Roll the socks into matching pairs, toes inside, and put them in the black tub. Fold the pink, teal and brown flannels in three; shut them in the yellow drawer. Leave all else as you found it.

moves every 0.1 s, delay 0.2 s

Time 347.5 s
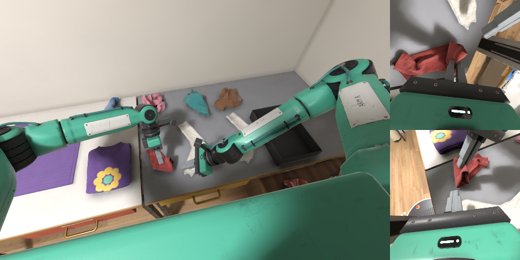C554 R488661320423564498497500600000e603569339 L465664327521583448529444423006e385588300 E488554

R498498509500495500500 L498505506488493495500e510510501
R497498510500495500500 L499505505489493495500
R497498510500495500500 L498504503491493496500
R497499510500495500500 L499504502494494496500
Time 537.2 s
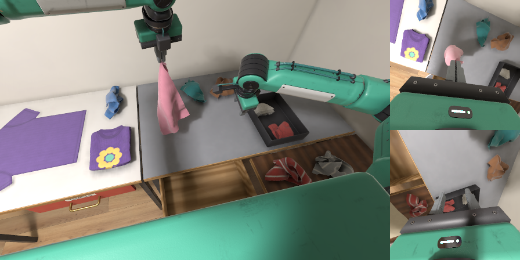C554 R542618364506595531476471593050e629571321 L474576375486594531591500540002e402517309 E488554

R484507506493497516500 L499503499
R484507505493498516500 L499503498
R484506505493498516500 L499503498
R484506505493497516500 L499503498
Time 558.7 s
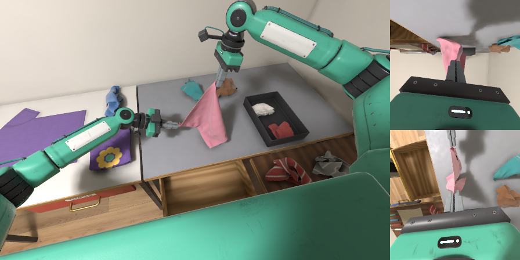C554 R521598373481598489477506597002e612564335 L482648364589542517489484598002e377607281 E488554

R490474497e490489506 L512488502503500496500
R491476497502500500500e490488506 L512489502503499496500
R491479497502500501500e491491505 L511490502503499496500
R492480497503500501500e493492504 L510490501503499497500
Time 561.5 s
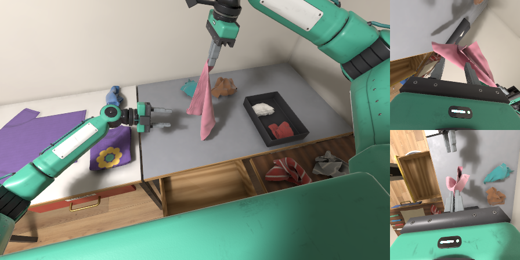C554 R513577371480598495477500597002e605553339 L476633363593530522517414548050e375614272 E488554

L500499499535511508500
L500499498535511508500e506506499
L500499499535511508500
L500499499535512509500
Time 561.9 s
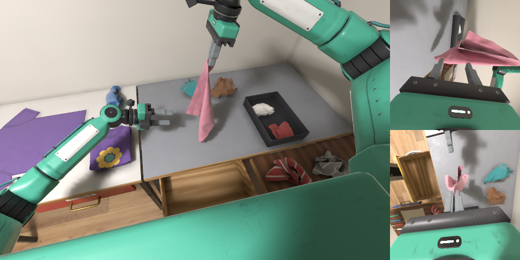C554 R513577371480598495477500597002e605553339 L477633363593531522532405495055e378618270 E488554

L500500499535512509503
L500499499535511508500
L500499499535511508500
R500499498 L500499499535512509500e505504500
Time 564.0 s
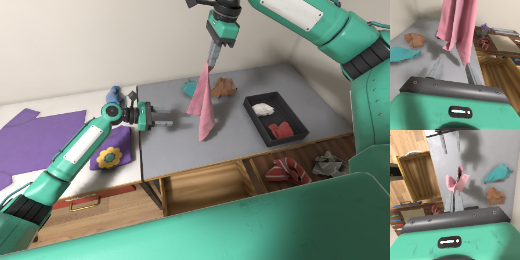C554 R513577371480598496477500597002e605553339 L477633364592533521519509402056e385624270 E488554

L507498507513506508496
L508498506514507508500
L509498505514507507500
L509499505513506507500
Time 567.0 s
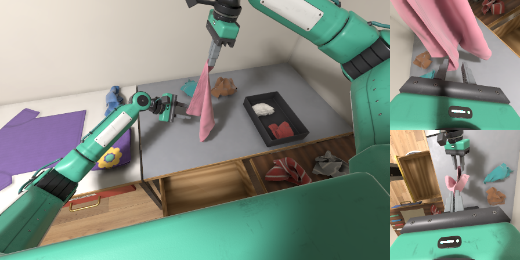C554 R513577371480598495477500597002e605553339 L497638374584550520485558420034e399620286 E488554

hold
L499499499500500500494
hold
L500499499500500500494
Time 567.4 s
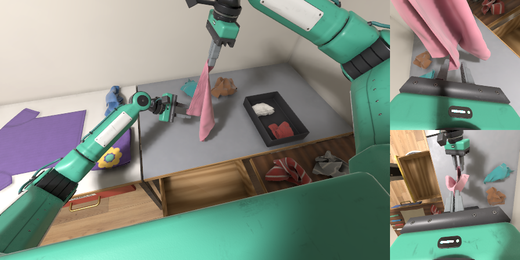C554 R513577371480598495477500597002e605553339 L497638374584550520485558420030e399620286 E488554

hold
L500499498500500500494
hold
L499499499500500500497
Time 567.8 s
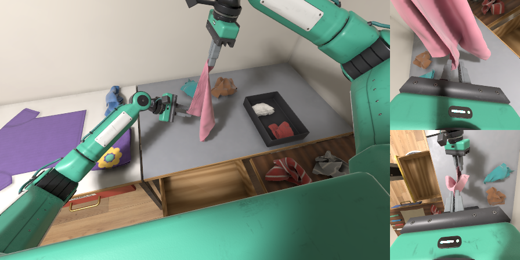C554 R513577371480598495477500597002e605553339 L497638374584550520485558420012e399620286 E488554

hold
L500498499
hold
L500499499501500500497
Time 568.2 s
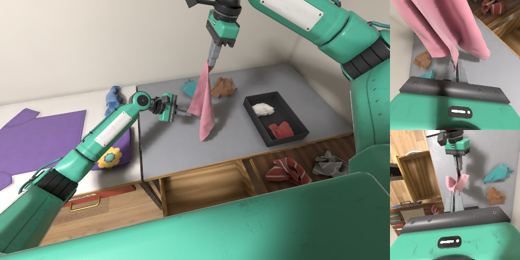C554 R513577371480598495477500597002e605553339 L497638374584550520485558420008e399620286 E488554

hold
L499499498500500500497
hold
hold
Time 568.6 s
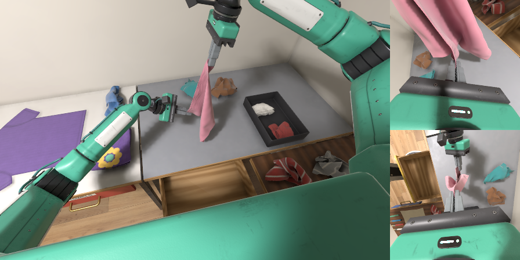C554 R513577371480598495477500597002e605553339 L497638374584550520485558420002e399620286 E488554

L500499499500500500504
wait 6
R502500497 L497496496499499501500
R505501496 L494494493498497503500
R507501495 L492493491497496504500
R508500495 L492492489496496504500e487490501
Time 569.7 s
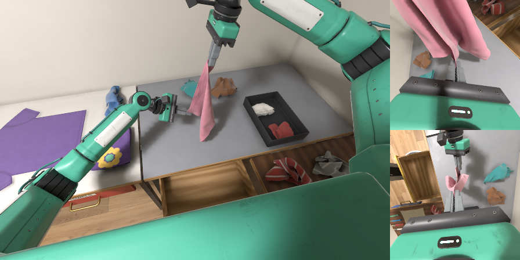C554 R513577371480598495477500597002e605553339 L496638373584551520485557419002e398620286 E488554

R509500494 L490492489495496505500
R509501494 L490491488495495506500
R510502494500500499500 L490490488495495506500
R511502493 L489490487494495506500
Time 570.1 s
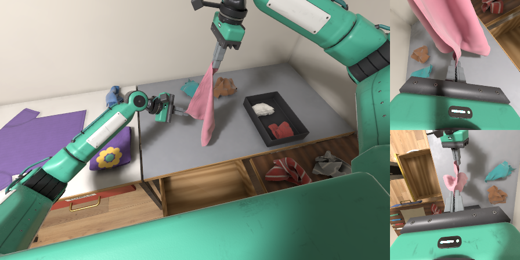C554 R516578370480598496477500597002e609553337 L493635370580556522486552416002e392616286 E488554

R510503492 L488489486494494507500
R510503492 L489487485494494507500
R511504493 L489487485493494507500
R511504493 L489486485493494508500
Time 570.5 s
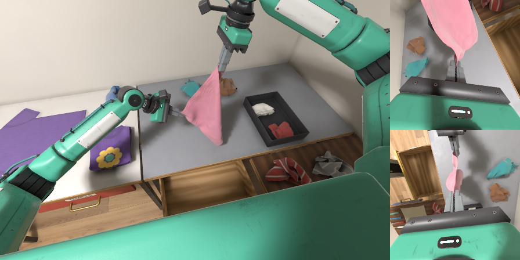C554 R521579367480598496477500597002e613554335 L488631365571566523489543410002e386612285 E488554

R511505492500500499500 L489485485493493508500
R510506492 L489485485493493508500
R509507492 L490484484493493508500
R509507491 L491483485494494508500
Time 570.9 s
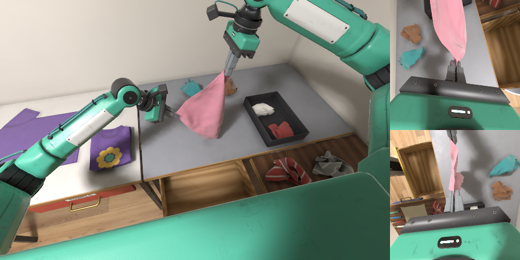C554 R526581364481598495477500597002e618556331 L483625359561576523494533406002e382606287 E488554

R509507491 L492483485493494508500
R508507492501500499500 L492482485493493507500
R507508492 L492482485493493507500
R506508491 L492482485493494508500
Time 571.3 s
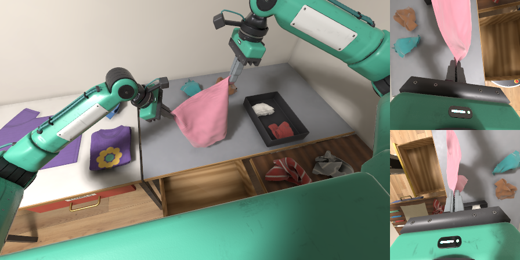C554 R530585361481598495477500597002e622557328 L480618353549585520500523403002e381600290 E488554

R505508492 L494482486493494508500
R504508492 L495483486494494507500
R504509492 L496483487494494506500
R503508492 L496483487494494506500
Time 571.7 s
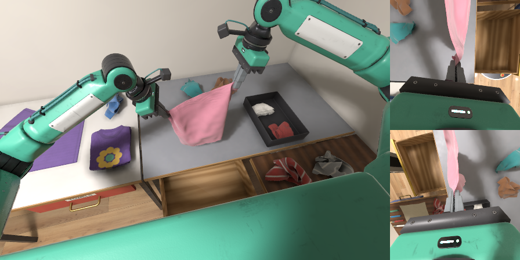C554 R533589358482598496477500597002e626559325 L476611347537592515507513401002e381593295 E488554

R503507492500500499500 L496484488495495507500
R502507493 L497485489495495506500
R502507493 L498486490495495505500e502480510
R501507494 L498487490495496505500e498473509
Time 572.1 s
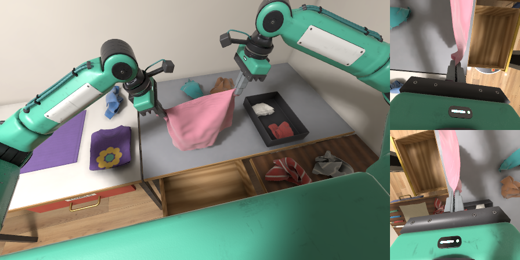C554 R535593355482598496477500597002e628560323 L475604342527596510515507401002e383587299 E488554

R501505494 L497488491496496504500e498474507
R501504495 L497489492497497503500e499480505
R501502497 L497494495498498502500
R500500498
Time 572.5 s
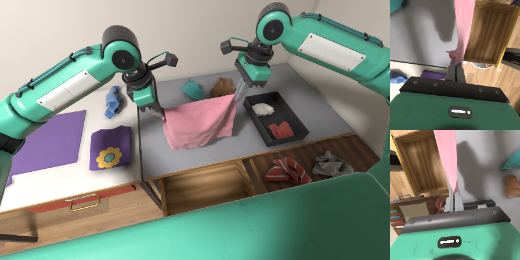C554 R535596353483598496477500597002e629561322 L474599338519598505521501402002e383577303 E488554

hold
hold
L500499498
hold
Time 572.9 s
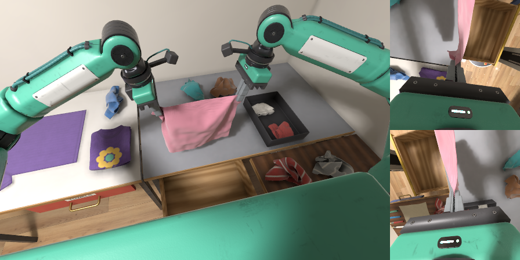C554 R536596352483598496477500597002e630562321 L473597338517598504523500403002e383574304 E488554

hold
R499499498
L499499499
hold
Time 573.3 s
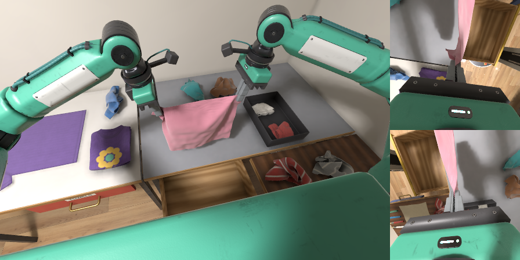C554 R536596352483598496477500597002e630562321 L474597337517598504523500403002e383575304 E488554

hold
hold
hold
hold
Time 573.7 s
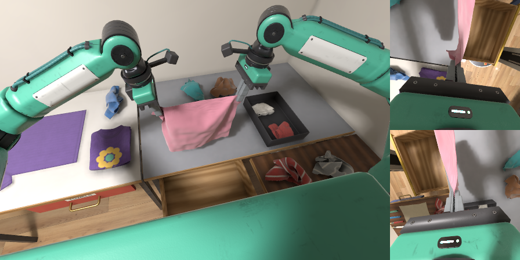C554 R536596352483598496477500597002e630562321 L474597338517598504523500403002e383575304 E488554

hold
hold
hold
hold
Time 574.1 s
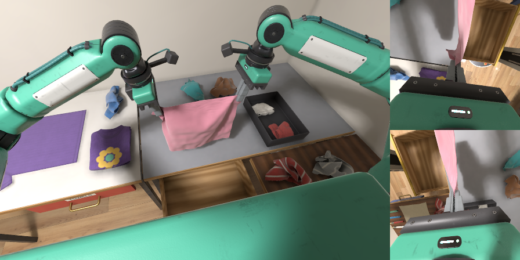C554 R536596352483598496477500597002e630562321 L474597338517598504523500403002e383575304 E488554

hold
hold
hold
hold
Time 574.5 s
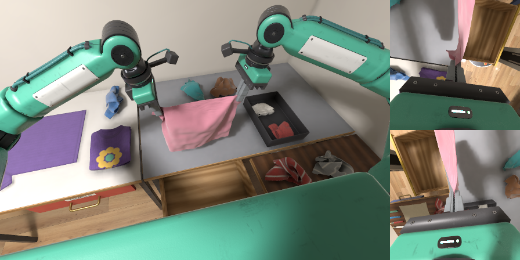C554 R536596352483598496477500597002e630562321 L474597338517598504523500403002e383575304 E488554

hold
hold
R501500491503500498500 L501500491501499505500e501486504
R503502483505500496500 L503502483502499510500e506475509
R504502479506501496500 L505502479502499512500e508468511
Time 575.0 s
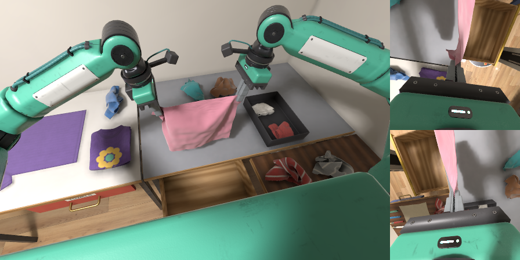C554 R536596352483598496477500597002e630562321 L474597338517598504523500403002e383575304 E488554

R505503479506501496500 L504502479501499512500e510467511
R504503480506500496500 L504502480501499513500e513467512
R504503481505500495500 L503503480502498513500e517468512
R504503481505501495500 L503502480502498512500e520468511
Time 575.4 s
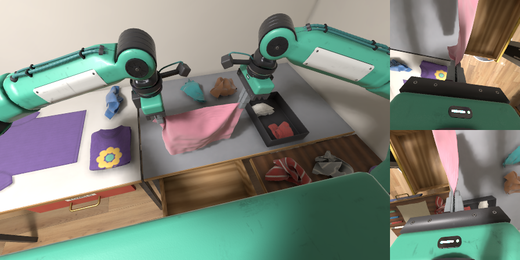C554 R537598345488599504477493597002e632561319 L475598330501600507524506403002e386562308 E488554

R503503480506501496500 L504502480501499512500e523467511
R503503479506501496500 L504502479501499512500e525467510
R504503479506500496500 L504502479502499512500e529468509
R504503480506500496500 L503503480502499512500e530467507
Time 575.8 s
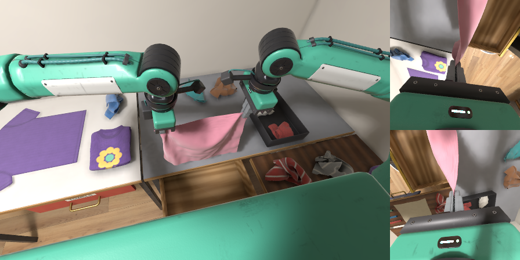C554 R539600337495599513478487597002e633561318 L477600322482598509524513404002e394548313 E488554

R503502482505501496500 L503502482502499511500e531470506
R501501488503501497500 L501501488501499507500e520482503
hold
hold
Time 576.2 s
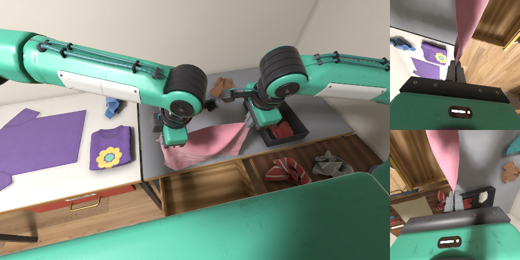C554 R541601329501598521477480595002e632560319 L478601314464593512522520405002e407534316 E488554

L499499499
hold
hold
hold
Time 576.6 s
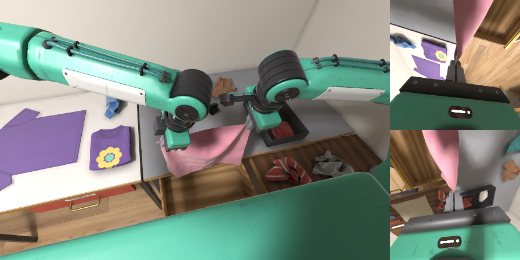C554 R541601328502598522477479595002e632560319 L479601313462592511522521405002e409532316 E488554

hold
hold
hold
hold
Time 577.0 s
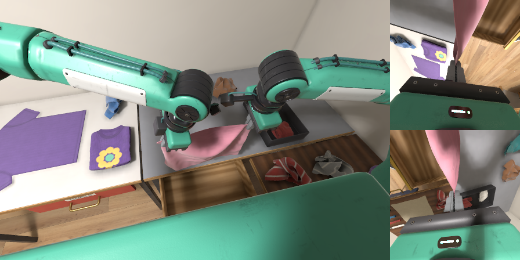C554 R541601328502598522477479595002e632560319 L479601313462592511522521405002e409532317 E488554

hold
hold
hold
hold
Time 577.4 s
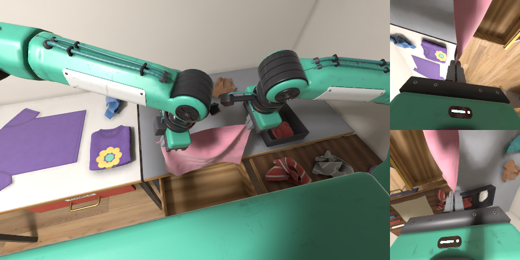C554 R541601328502598522477479595002e632560319 L479601313462592511522521405002e409532317 E488554

hold
hold
hold
hold
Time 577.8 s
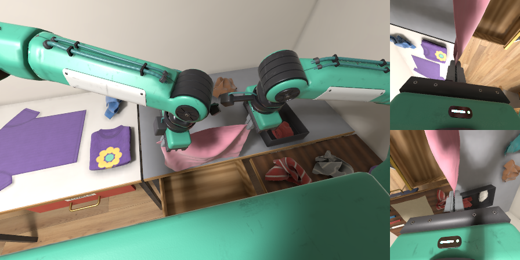C554 R541601328502598522477479595002e632560319 L479601313462592511522521405002e409532317 E488554

hold
hold
hold
hold
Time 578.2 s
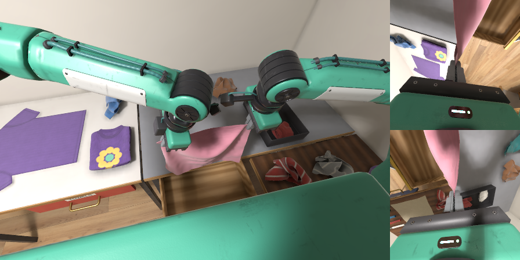C554 R541601328502598522477479595002e632560319 L479601313462592511522521405002e409532317 E488554

hold
hold
hold
hold
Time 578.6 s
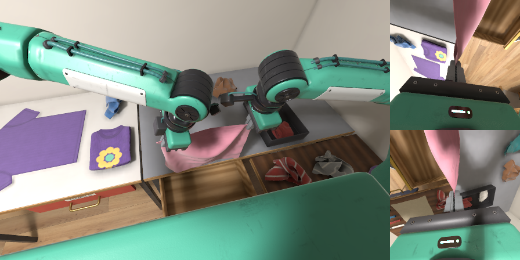C554 R541601328502598522477479595002e632560319 L479601313462592511522521405002e409532317 E488554

hold
hold
hold
hold
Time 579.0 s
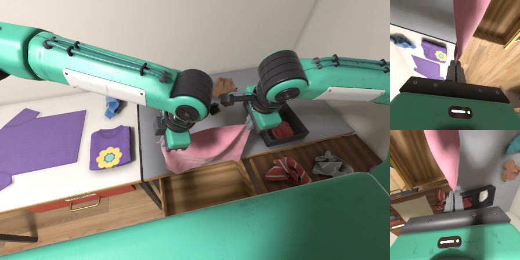C554 R541601328502598522477479595002e632560319 L479601313462592511522521405002e409532317 E488554

hold
hold
hold
hold
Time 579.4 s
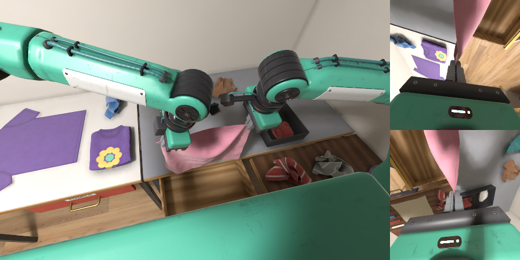C554 R541601328502598522477479595002e632560319 L479601313462592511522521405002e409532317 E488554

R500500498 L499501498500499500500
R500505495497500500500 L500506493499493498500e500496499
R501511492493500499500 L502512489499487495500e500493498
R501515492491500499500 L503515488499485494500e497500499
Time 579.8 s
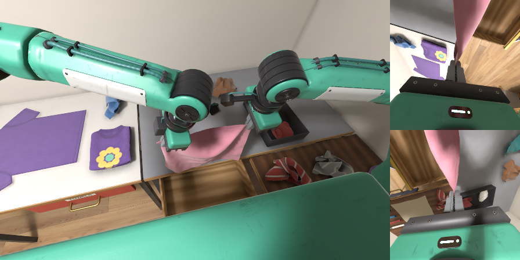C554 R541601328502598522477479595002e632560319 L479601313462592511523521405002e409532317 E488554

R500516493490500499500e501504499 L502516489499484494500
R500518494490499500500 L500517491499484494500
R500519496492499500500 L499519494499485495500
R500521496494500499500 L500522496499491496500
